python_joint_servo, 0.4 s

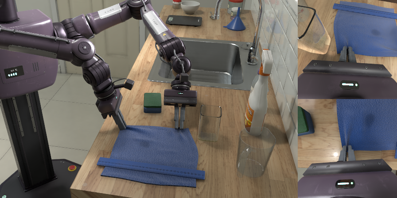R joints 123 -14 -117 74 -47 26 139, 510 200 18, 22 27 -94, 77 -64 0, 5. L joints -38 117 21 92 -19 28 91, 621 356 18, 56 -46 -69, -64 -77 -1, 5. Torso joints 608. Camera 1273 -222 666, -70 48 -53, 57 82 1
right.servo_j([2.152, -0.238, -2.040, 1.291, -0.815, 0.457, 2.424])
right.gripper.move(0.005)
left.servo_j([-0.668, 2.039, 0.370, 1.604, -0.327, 0.487, 1.586])
left.gripper.move(0.005)
torso.move(0.608)

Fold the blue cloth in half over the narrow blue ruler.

right.servo_j([2.205, -0.207, -2.021, 1.262, -0.856, 0.531, 2.376])
right.gripper.move(0.006)
left.servo_j([-0.636, 2.093, 0.411, 1.585, -0.370, 0.517, 1.641])
left.gripper.move(0.006)
